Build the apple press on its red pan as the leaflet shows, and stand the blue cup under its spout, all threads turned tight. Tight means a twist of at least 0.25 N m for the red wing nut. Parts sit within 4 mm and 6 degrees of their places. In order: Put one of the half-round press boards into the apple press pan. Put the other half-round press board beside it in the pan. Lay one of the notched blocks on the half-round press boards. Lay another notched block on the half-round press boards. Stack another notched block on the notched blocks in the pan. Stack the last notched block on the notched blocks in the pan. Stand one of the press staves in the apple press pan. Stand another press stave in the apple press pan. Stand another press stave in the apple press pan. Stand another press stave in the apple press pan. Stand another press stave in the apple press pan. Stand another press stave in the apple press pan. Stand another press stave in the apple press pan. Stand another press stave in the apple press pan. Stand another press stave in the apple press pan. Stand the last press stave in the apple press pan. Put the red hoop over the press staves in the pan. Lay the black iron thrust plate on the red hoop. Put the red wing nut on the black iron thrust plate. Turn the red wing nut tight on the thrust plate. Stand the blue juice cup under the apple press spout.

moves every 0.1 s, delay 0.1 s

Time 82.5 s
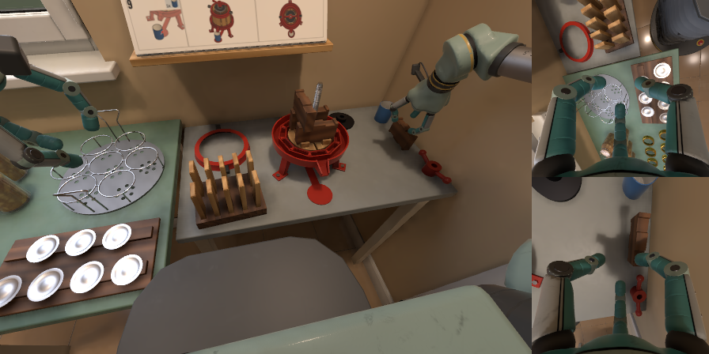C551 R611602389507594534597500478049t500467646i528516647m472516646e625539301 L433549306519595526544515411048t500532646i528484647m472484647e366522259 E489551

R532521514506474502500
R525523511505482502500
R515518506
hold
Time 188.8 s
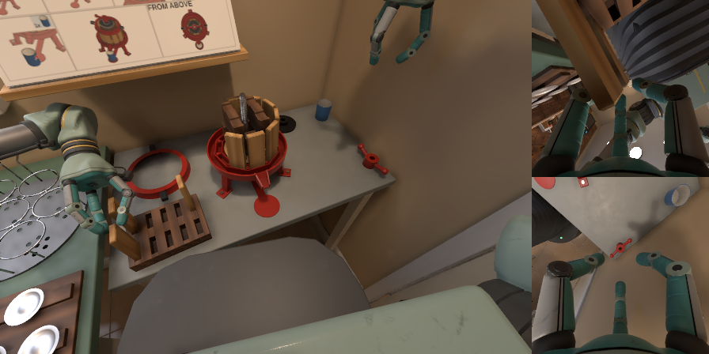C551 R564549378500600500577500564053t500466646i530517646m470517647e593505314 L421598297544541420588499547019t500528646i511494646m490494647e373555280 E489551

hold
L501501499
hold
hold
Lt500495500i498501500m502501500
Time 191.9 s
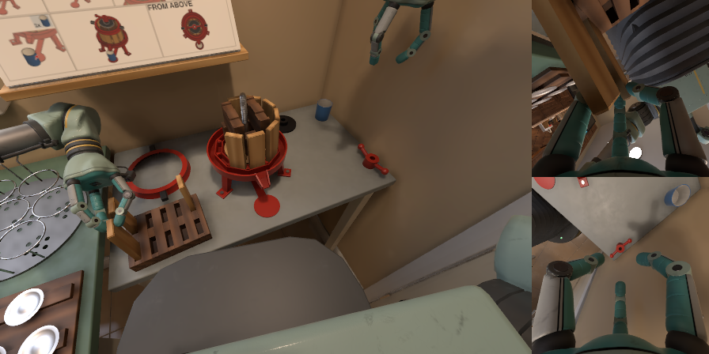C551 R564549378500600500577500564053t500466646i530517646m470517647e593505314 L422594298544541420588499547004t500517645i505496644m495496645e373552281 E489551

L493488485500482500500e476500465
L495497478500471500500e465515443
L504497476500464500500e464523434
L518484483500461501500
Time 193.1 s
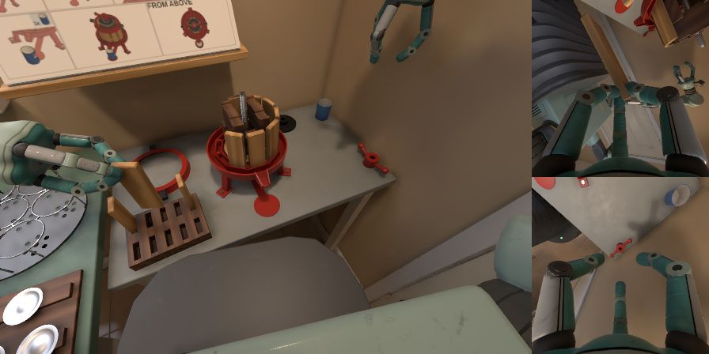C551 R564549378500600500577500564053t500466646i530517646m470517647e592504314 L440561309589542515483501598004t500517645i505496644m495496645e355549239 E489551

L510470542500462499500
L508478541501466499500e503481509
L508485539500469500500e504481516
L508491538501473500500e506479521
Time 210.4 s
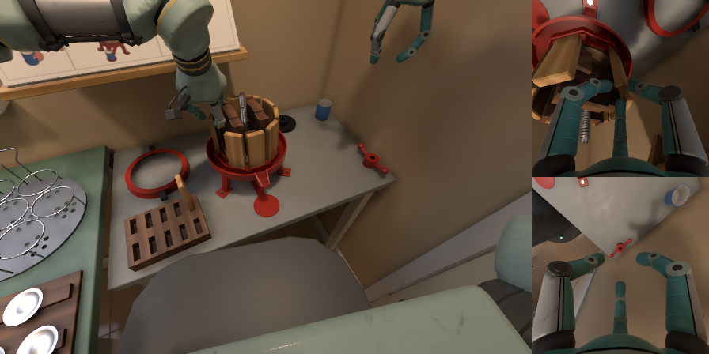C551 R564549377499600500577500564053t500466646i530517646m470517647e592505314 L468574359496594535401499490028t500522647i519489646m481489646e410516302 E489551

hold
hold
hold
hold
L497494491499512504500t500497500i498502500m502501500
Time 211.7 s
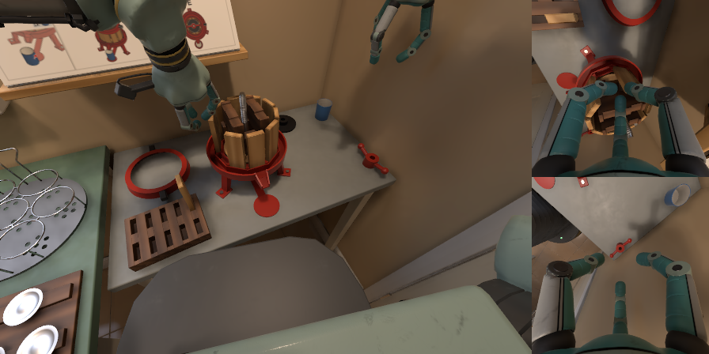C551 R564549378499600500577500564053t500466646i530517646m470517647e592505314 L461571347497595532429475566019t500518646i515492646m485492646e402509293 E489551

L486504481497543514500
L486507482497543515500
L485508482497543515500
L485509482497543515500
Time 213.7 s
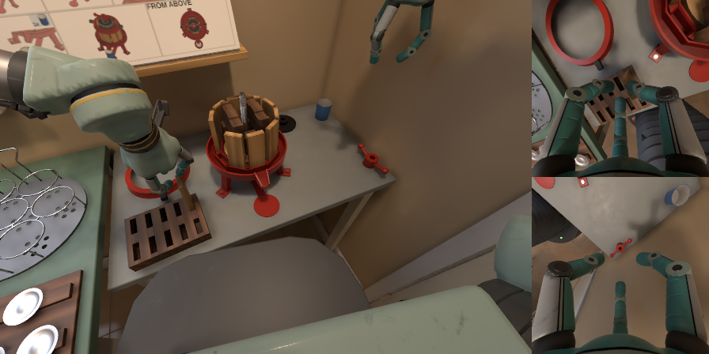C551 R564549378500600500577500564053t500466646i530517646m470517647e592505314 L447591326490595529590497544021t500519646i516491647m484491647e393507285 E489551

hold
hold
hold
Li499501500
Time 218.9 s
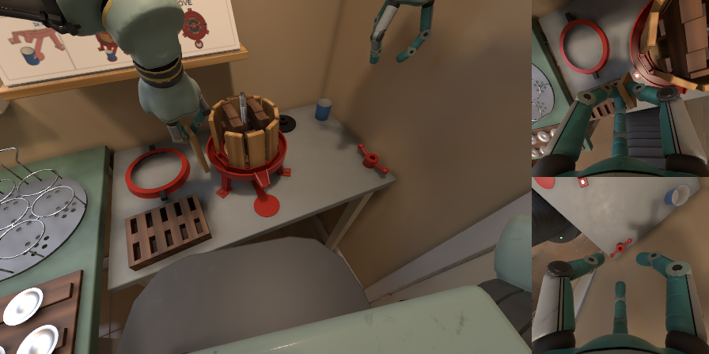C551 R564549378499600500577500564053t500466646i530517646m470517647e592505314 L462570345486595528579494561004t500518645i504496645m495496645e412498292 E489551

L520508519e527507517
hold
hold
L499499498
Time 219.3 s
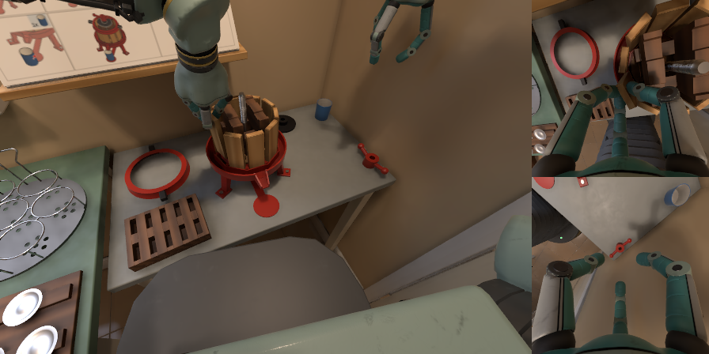C551 R564549377499600500577500564053t500466646i530517646m470517647e592504314 L467572350485595529577493564004t500518645i504496645m495496645e419500295 E489551

hold
hold
L499501498498499500500
L498503498496499500500
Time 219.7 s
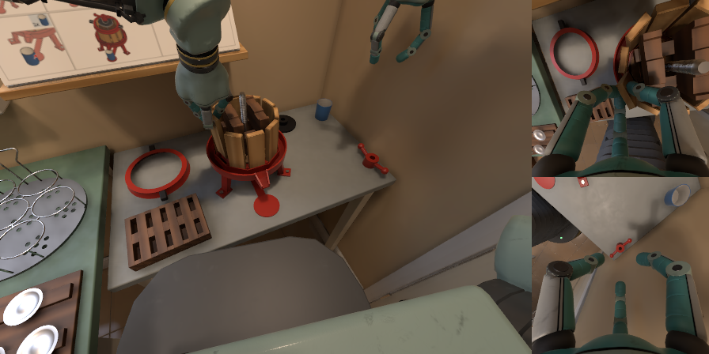C551 R564549378499600500577500564053t500466646i530517646m470517647e592505314 L468572350485594529577493564004t500518645i504496645m495496645e419500296 E489551

L497504498
L498504498
L499506498
L499508498501500500500
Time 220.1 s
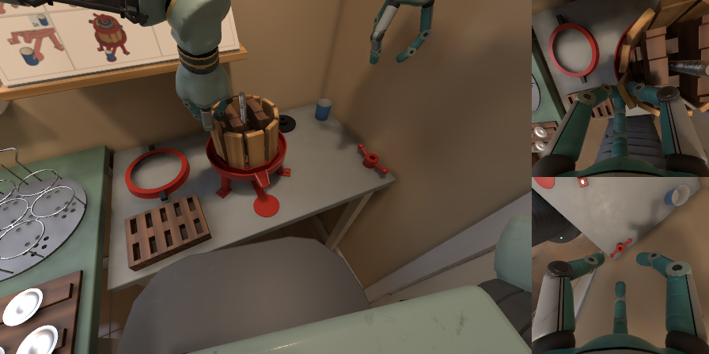C551 R564549378499600500577500564053t500466646i530517646m470517647e592505314 L467574350485595525576495565004t500518645i504496645m495496645e419501296 E489551

L499510498502501499500
L498510498504501497500
L498511498
L499510499503501497500
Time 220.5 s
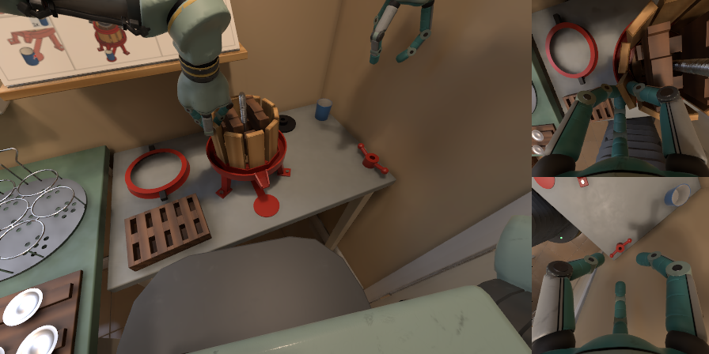C551 R564549378499600500577500564053t500466646i530517646m470517647e592505314 L467578350486595528577492564004t500518645i504496645m495496645e417503297 E489551

L500507499
hold
hold
hold
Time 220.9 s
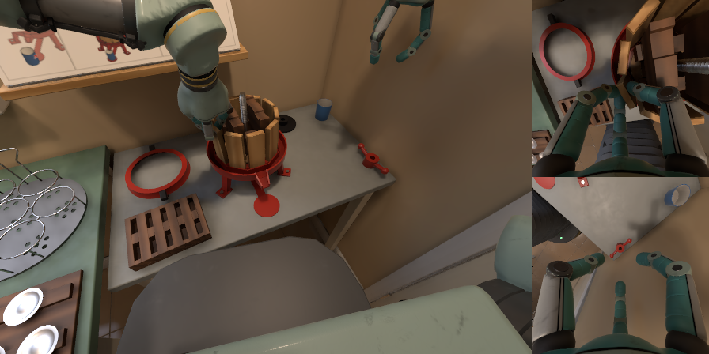C551 R564549378499600500577500564053t500466646i530517646m470517647e592505314 L467580350488595530577490563004t500518645i505496645m495496645e416504298 E489551

Lt500502503i496503495m503503496
Lt500503504i510495501m489495501
Lt500503504i510495501
Lt500499501i512493502m487493502
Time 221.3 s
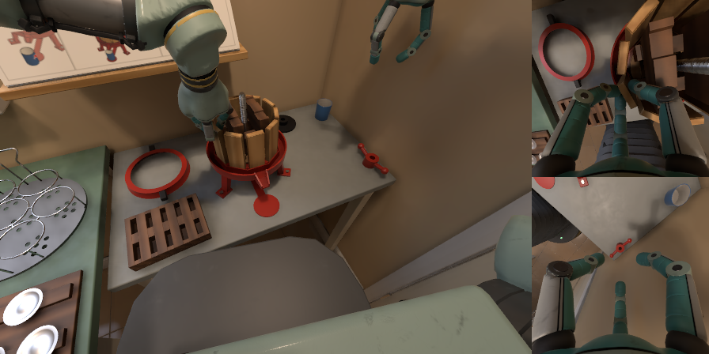C551 R564549378499600500577500564053t500466646i530517646m470517647e592505314 L467580350488595530577490563015t500522649i510494645m489494645e416504298 E489551

L499499498t500498499i510494502m491494502
Lt500498497i506497501m495497501
hold
hold
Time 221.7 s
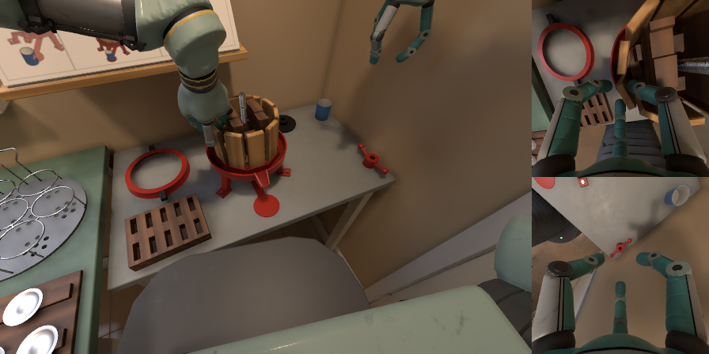C551 R564549378499600500577500564053t500466646i530517646m470517647e592505314 L467580350488595530577490563027t500519646i519489646m480489646e416504298 E489551

Lt500498498
hold
Lt500497499
hold
Lt500498501
Lt500498501
L500495499t500499501
L501489501
L503483503t500500499
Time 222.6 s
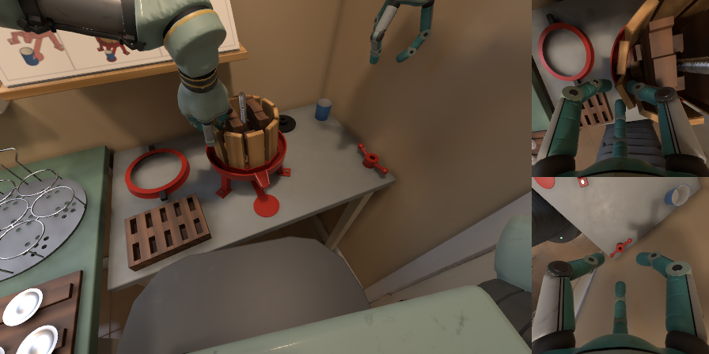C551 R564549378499600500577500564053t500466646i530517646m470517647e592505314 L467579350488595529577490563026t500518647i519489646m480489646e416504297 E489551

L504480504
L504483503t500501499
L503489501t500501500
hold
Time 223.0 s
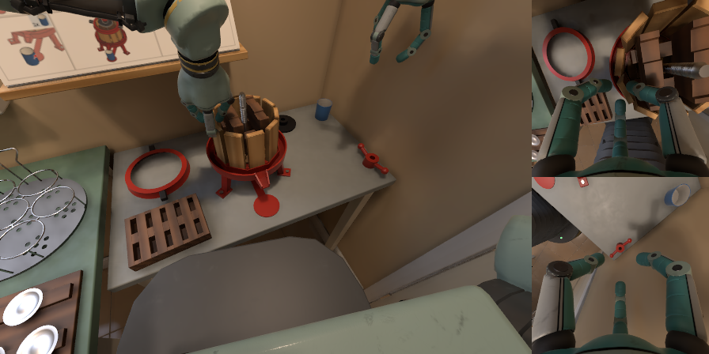C551 R564549378499600500577500564053t500466646i530517646m470517647e592505314 L469574351488595530577490563027t500519646i519489646m480489646e418501297 E489551

hold
hold
L492494485500500499500t500506500i502499500m498499500
L485493470499499498500t500508500i504498500m496498500
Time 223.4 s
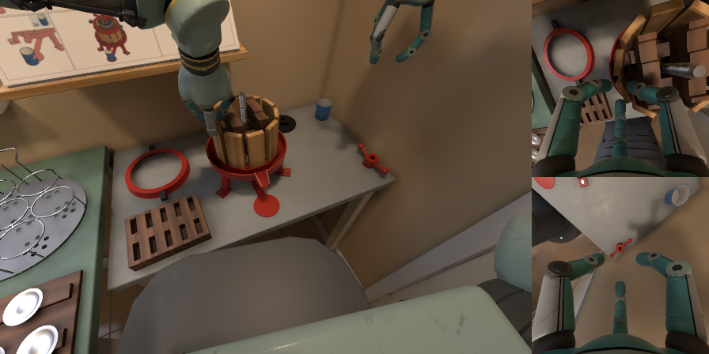C551 R564549378499600500577500564053t500466646i530517646m470517647e592505314 L469574351488595529577490563028t500520647i520489646m480489646e418501296 E489551

L478502454498498497500
L475519447497497496500
L476538448495499497500
L480548454494500499500
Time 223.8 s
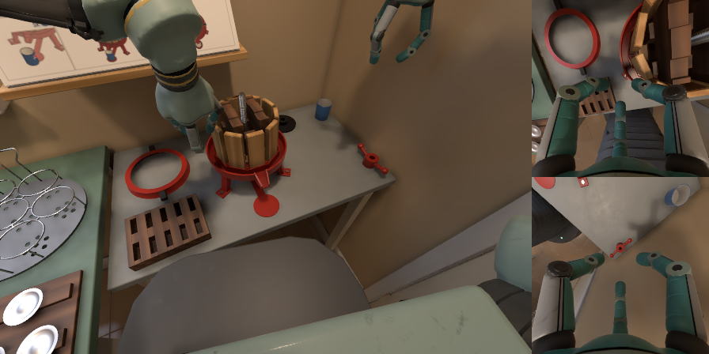C551 R564549378499600500577500564053t500466646i530517646m470517647e592505314 L461578335491596527575488565038t500527647i523487647m477487646e405502291 E489551

L484549466494502500500
L487541476495502500500
L492526486497502500500
hold
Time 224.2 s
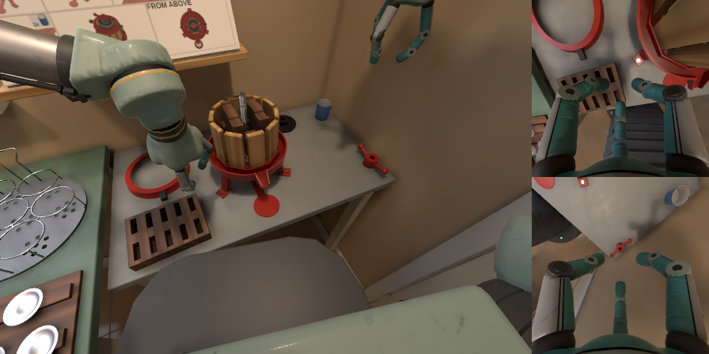C551 R564549378499600500577500564053t500466646i530517646m470517647e592505314 L457593326492597521576492564038t500527647i523487647m477487646e400509292 E489551

hold
hold
L499499499
hold
B500499504
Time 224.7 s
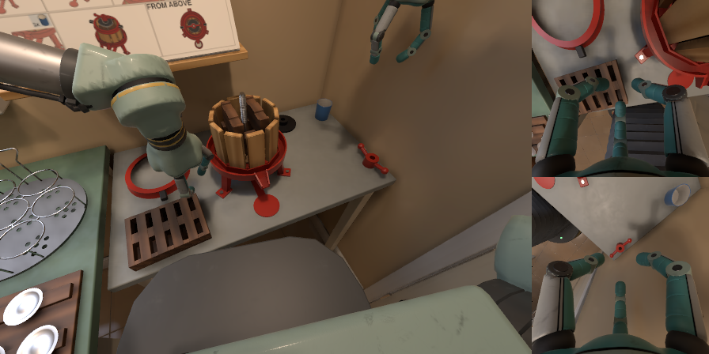C551 R564549378499600500577500564053t500466646i530517646m470517647e592505314 L457594325492597521577493564038t500527647i523487647m477487646e400510292 E489551

B500495515
B500490532
B501484548
B501480561
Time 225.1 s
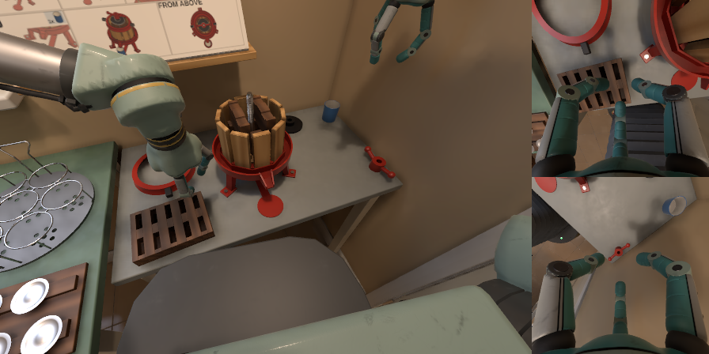C551 R564549378500600500577500564053t500466646i530517646m470517647e592505314 L457594325492597521577493564038t500527647i523487647m477487646e400510293 E489551

B502477570
B502475575
B502475575
B501477569
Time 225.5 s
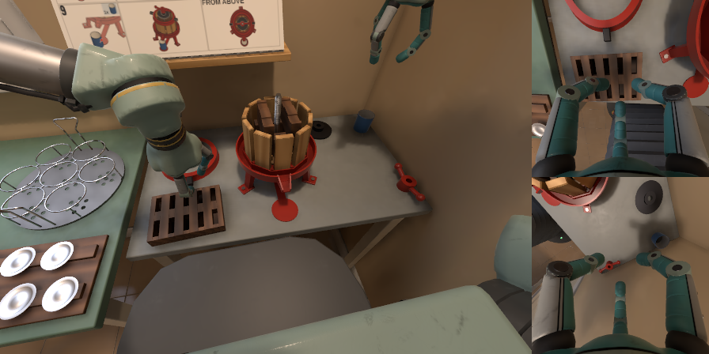C551 R564549378499600500577500564053t500466646i530517646m470517647e592505314 L457594325492597521577493564038t500527647i523487647m477487646e400510292 E489551

B501481560
B501485546
B501491530
B500496513
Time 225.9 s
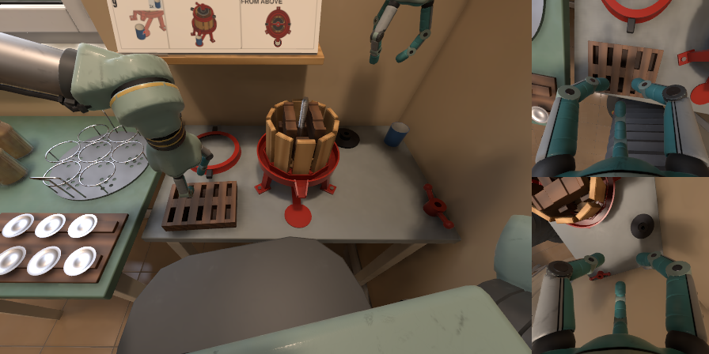C551 R564549378500600500577500564053t500466646i530517646m470517647e591505314 L456594325492597521577493564038t500527647i523487647m477487646e399510292 E489551

hold
hold
hold
hold
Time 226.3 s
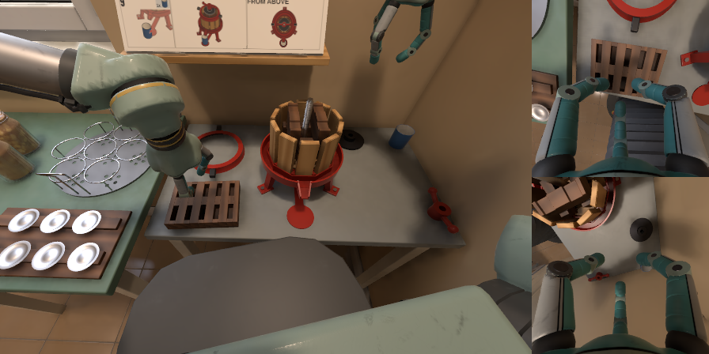C551 R564549378500600500577500564053t500466646i530517646m470517647e592505314 L457593325492597521577493564038t500527647i523487647m477487646e400510292 E489551

hold
hold
hold
L500500500501498500500
L505508510504490498500
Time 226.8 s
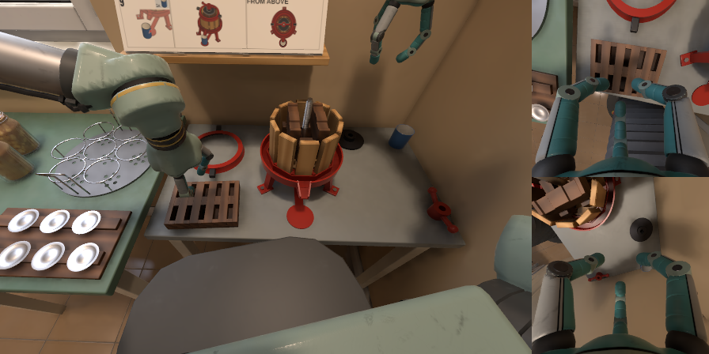C551 R564549378499600500577500564053t500466646i530517646m470517647e592505314 L457594325492597521577493564038t500527647i523487647m477487646e400510292 E489551

L510517521507481497500
L513525530511471495500
L513527534513466494500
L511526534514463492500
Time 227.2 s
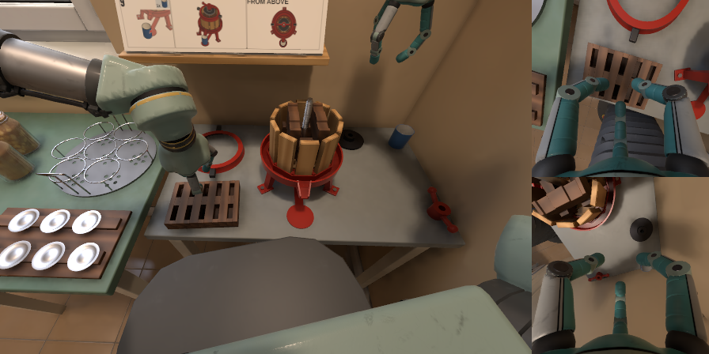C551 R564549378499600500577500564053t500466646i530517646m470517647e592505314 L460599333490596527560485578038t500527647i523487647m477487646e405516299 E489551

L510524532512462490500
L509523531509461489500
L510522531505461488500
L511521533502460488500
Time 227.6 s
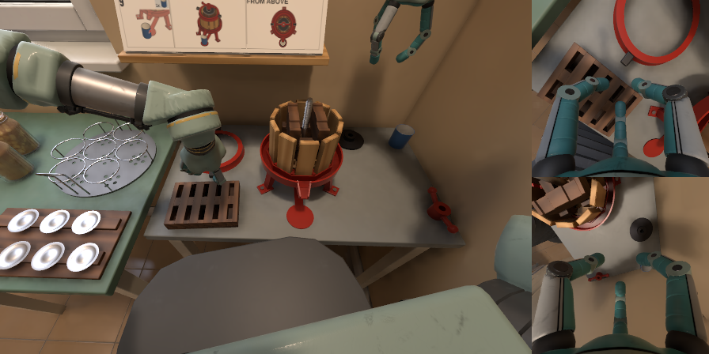C551 R564549378499600500577500564053t500466646i530517646m470517647e592505314 L463608344486593533519470593038t500527647i523487647m477487646e410527306 E489551

L512521534500460488500
L513521535498460489500
L514520535497461490500
L513518531498465492500
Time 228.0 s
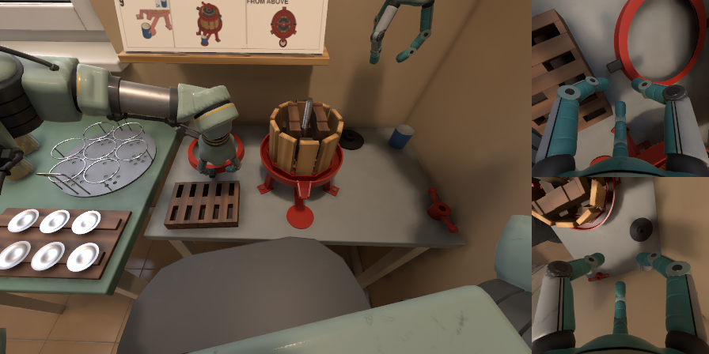C551 R564549378500600500577500564053t500466646i530517646m470517647e592505314 L467615356485596525471471591038t500527647i523487647m477487646e418538311 E489551

L511514525499470493500
L507509515500481496500
L503503507501490498500
hold
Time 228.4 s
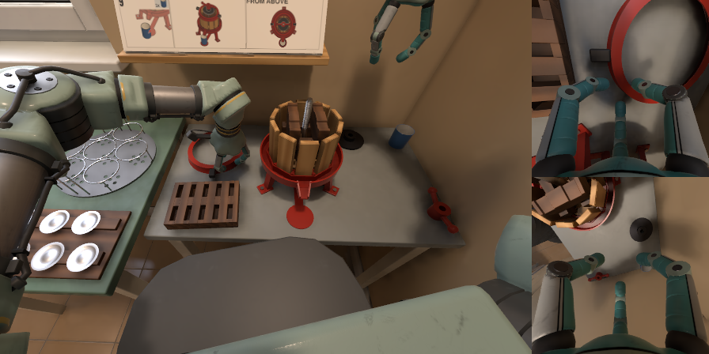C551 R564549377499600500577500564053t500466646i530517646m470517647e592504313 L471620364485597519442476578038t500527647i523487647m477487646e424544313 E489551

hold
hold
hold
L498504501496500496500
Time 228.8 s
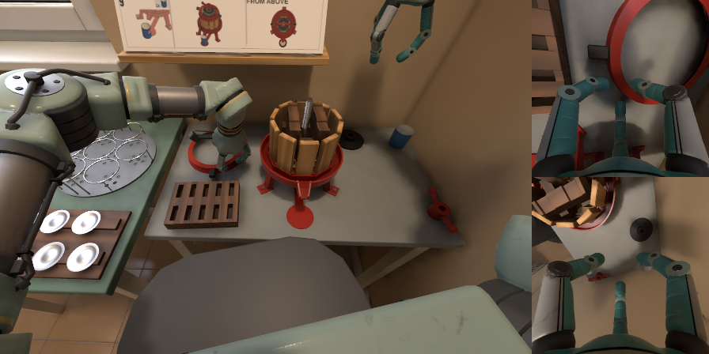C551 R564549377499600500577500564053t500466646i530517646m470517647e592504314 L471620364485597519441475577038t500527647i523487647m477487646e424544314 E489551

L497508502492500493500
L495512503489500491500
L496512503489501491500
L497508502
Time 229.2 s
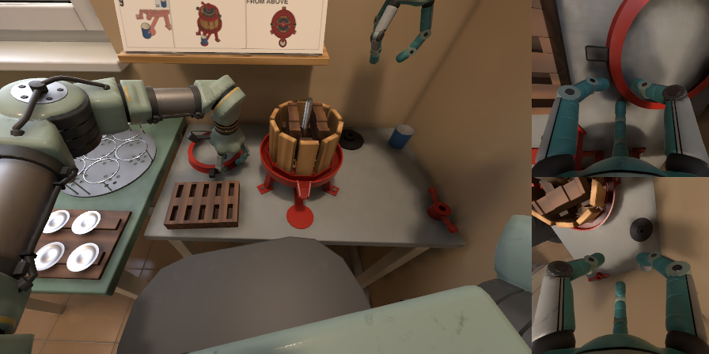C551 R564549377499600500577500564053t500466646i530517646m470517647e592504314 L470624365493599509439488579038t500527647i523487647m477487646e423548314 E489551

L499504500496500496500
hold
hold
hold
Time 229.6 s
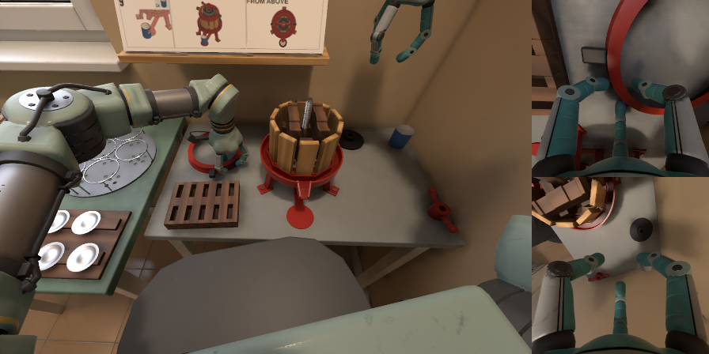C551 R564549377499600500577500564053t500466646i530517646m470517647e592504314 L470625365496600505439493579038t500527647i523487647m477487646e423550314 E489551

hold
Lt500495500i496502500m504502500
hold
Lt500495500i496502500
Lt500495500i496502500m504502500
Lt500495500i496502500m504502500
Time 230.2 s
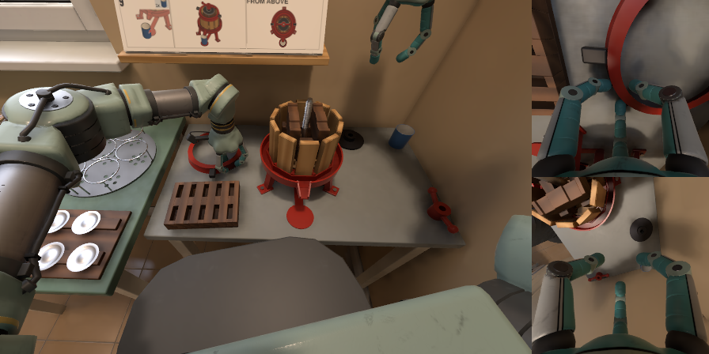C551 R564549377499600500577500564053t500466646i530517646m470517647e592504314 L470625365496600505439493579029t500522647i520489647m480489646e423550314 E489551

Lt500495500i496502500m504502500
Lt500495500i496503500m504502500
Lt500498499i497502499m502502499
Lt500494497i492505496m507505496
Lt500489494i486508492m512508493
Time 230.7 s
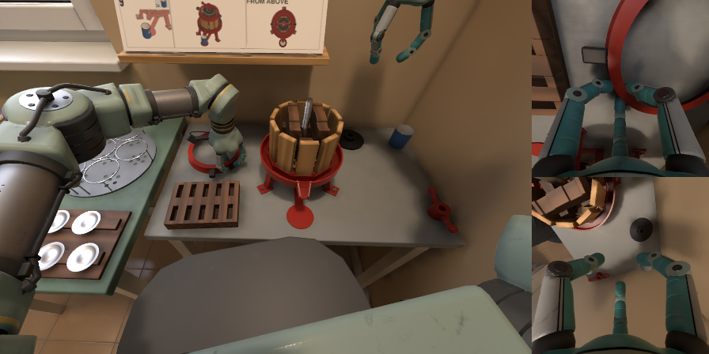C551 R564549377499600500577500564053t500466646i530517646m470517647e592504314 L470625365496600505439493579021t500518647i516490647m484490647e423550314 E489551

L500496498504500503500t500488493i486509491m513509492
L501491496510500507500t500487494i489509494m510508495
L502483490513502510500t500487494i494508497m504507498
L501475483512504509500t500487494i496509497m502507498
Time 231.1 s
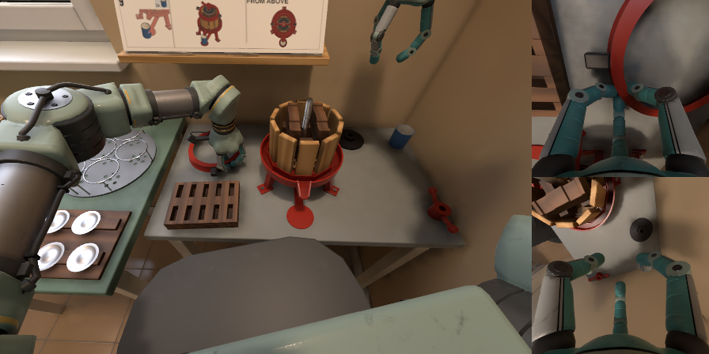C552 R564549377500600500577500564053t500466646i530517646m470517647e592504313 L470624365492599511439486578011t500517647i508492643m492492643e423547313 E489551

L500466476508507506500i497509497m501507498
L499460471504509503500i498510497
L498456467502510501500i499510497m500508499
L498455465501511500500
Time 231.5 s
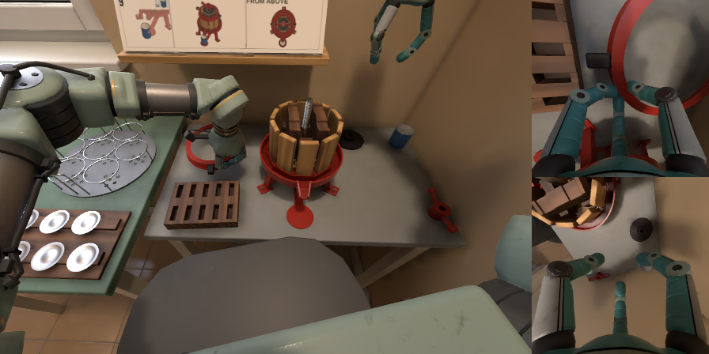C551 R564549377499600500577500564053t500466646i530517646m470517647e592504314 L470612356487597521448475582012t500519647i508492644m492492643e418537311 E489551

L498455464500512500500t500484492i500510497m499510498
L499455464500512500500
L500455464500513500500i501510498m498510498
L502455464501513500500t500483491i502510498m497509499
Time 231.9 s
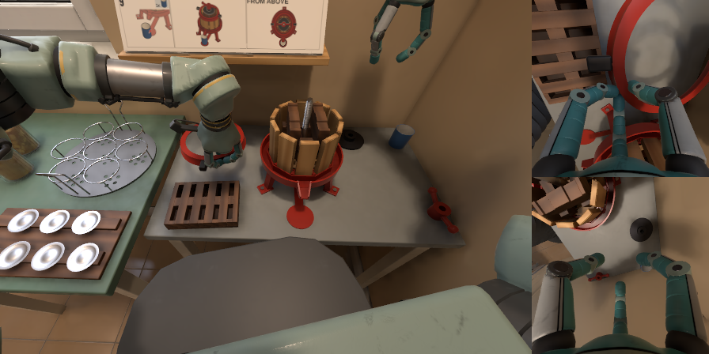C551 R564549377499600500577500564053t500466646i530517646m470517647e592504314 L470598345490597523460476588012t500520648i508493643m492493643e412526306 E489551

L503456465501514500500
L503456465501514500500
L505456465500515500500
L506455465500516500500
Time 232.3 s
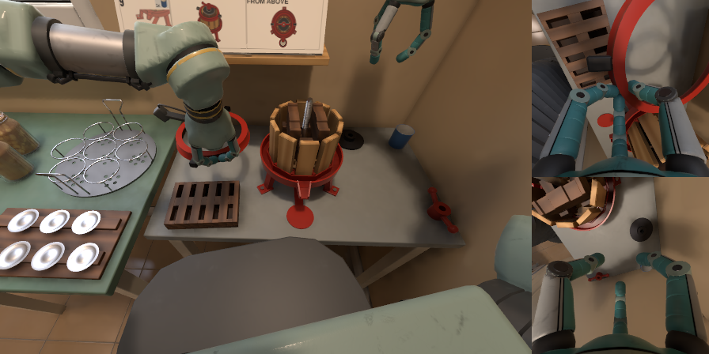C551 R564549377499600500577500564053t500466646i530517646m470517647e592505314 L472585335494597524473475593012t500519647i508493643m492493643e408516300 E489551

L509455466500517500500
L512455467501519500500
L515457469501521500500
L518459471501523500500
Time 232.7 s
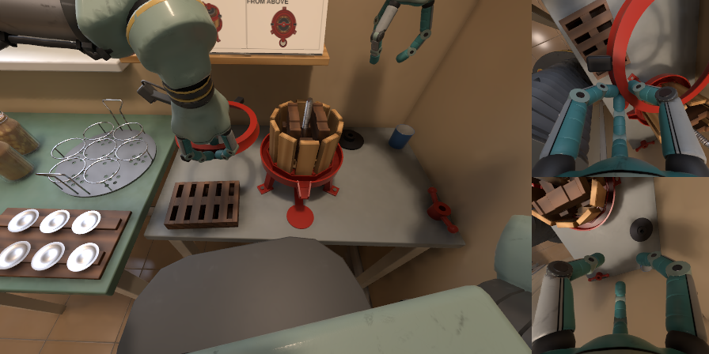C551 R564549378499600500577500564053t500466646i530517646m470517647e592505314 L475571324499597525492475597012t500519647i508493643m492493643e407507295 E489551

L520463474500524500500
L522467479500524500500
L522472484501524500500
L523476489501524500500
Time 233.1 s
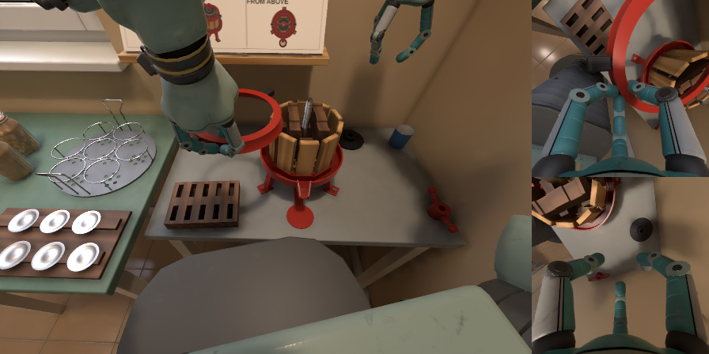C551 R564549378499600500577500564053t500466646i530517646m470517647e592505314 L482559316505597524519476595012t500519647i509493643m492493643e410501293 E489551

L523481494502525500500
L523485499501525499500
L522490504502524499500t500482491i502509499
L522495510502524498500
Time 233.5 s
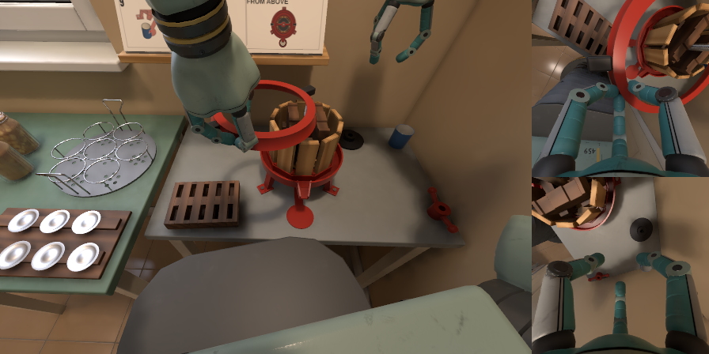C551 R564549378499600500577500564053t500466646i530517646m470517647e592505314 L491553315513597522548475584012t500519647i509493643m492493643e414499294 E489551

L521502517503524498500
L520509525503524498500
L518516532502522498500
L515521538501519498500
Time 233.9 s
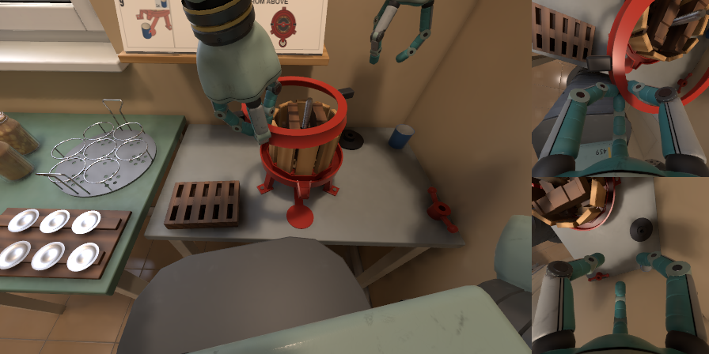C551 R564549378499600500577500564053t500466646i530517646m470517647e592505314 L498555321519596520566473570012t500519647i509493644m492493643e418504298 E489551

L512524542500516499500
L509525545500512500500
L508523544500509501500
L508519540500506502500
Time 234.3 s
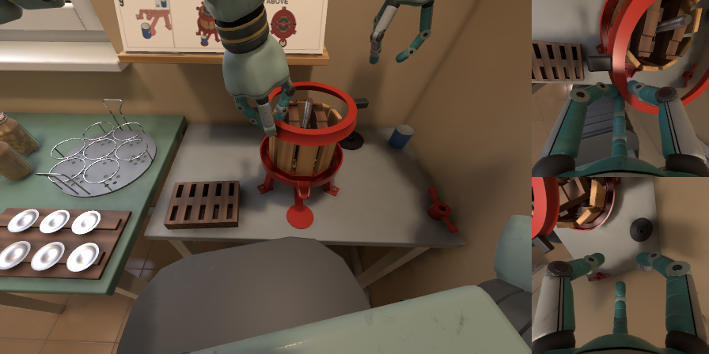C551 R564549378500600500577500564053t500466646i530517646m470517647e592505314 L502563335522596515578473557012t500519647i509493644m492493643e424512304 E489551

L506513530500504502500
hold
L500501506
L499498500
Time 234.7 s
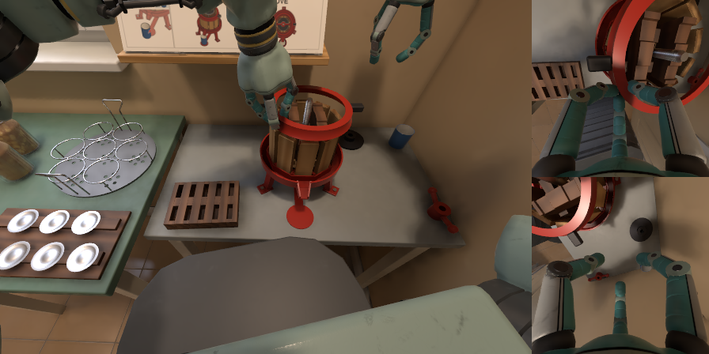C551 R564549377499600500577500564053t500466646i530517646m470517647e592504313 L504568345520597513581476553012t500519647i509493644m491493643e429514307 E489551

hold
hold
L497499502501503500500
L495499506501506501500
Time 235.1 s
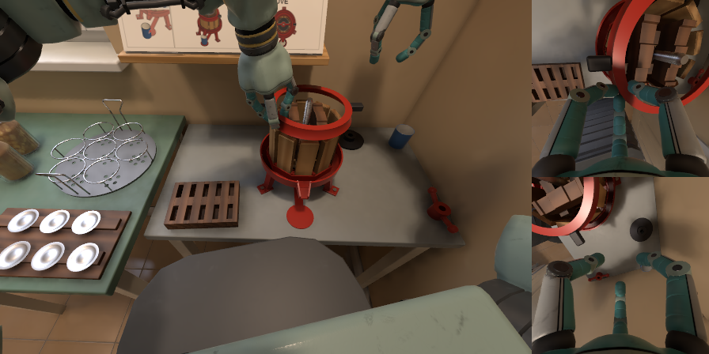C551 R564549377499600500577500564053t500466646i530517646m470517647e592504314 L504568345520597513581476553012t500519647i509493644m491493643e429514307 E489551

L494501506501506501500
L496502503
L498505500
L499507498
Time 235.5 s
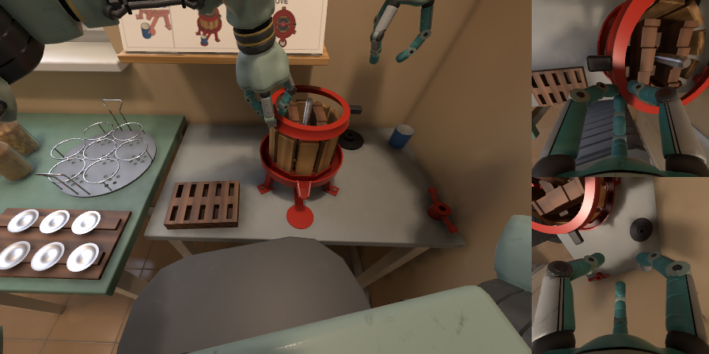C551 R564549377499600500577500564053t500466646i530517646m470517647e592504314 L503569347519597513585477548012t500519647i509493644m491493643e429515307 E489551

L499509498
L499510498
L499511499
L499510499
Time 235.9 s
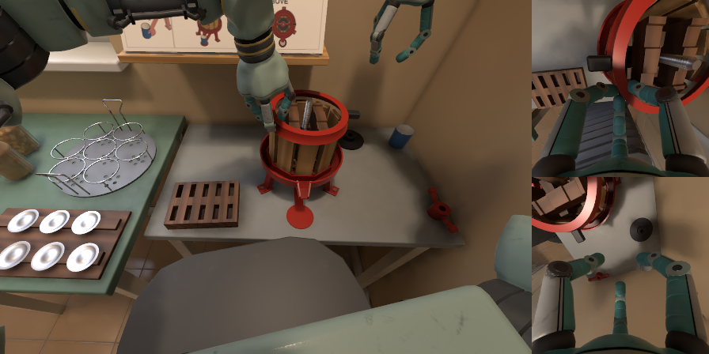C551 R564549377499600500577500564053t500466646i530517646m470517647e592504314 L503573347519597513585477548012t500519647i509493644m491493643e428517308 E489551

L499506499
L499502498
hold
hold
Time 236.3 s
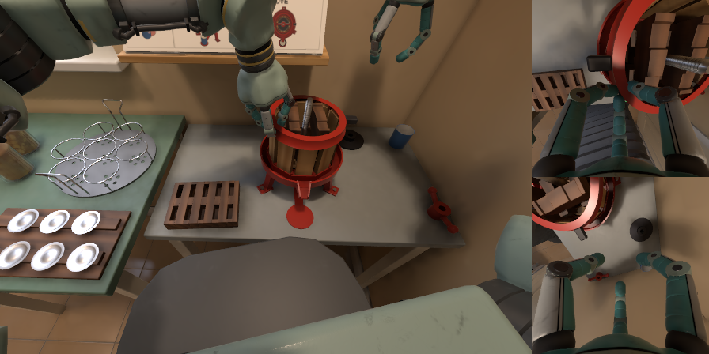C551 R564549377499600500577500564053t500466646i530517646m470517647e592504314 L503576347519597513585477548012t500519647i509493644m491493643e428518308 E489551

hold
R503516502500499500500 L500498499500500500500t500486494i501507499m500504500
R507536507501498500500 L499497498t500495498i500502500m499502500
R511558512 L494489495t500501500i501500500m499500500
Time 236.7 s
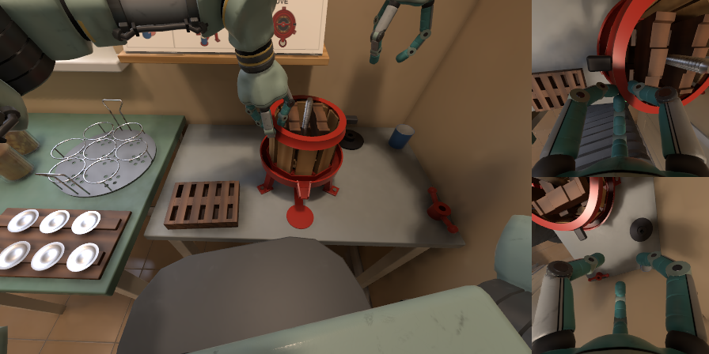C551 R564551378499600500577500564053t500466646i530517646m470517647e593507315 L503576347519597512585477548012t500519647i509493644m492492644e429518309 E489551

R512570516502498500500 L485480492t500502500i502499500m498499500
R511576517502497499500 L466474487500500500500t500503499i503498500m496499500
R510578518502496499500 L447475482t500503499i504498500m495498500
R509577518502494498500 L430477481t500506500i509495502m490496502
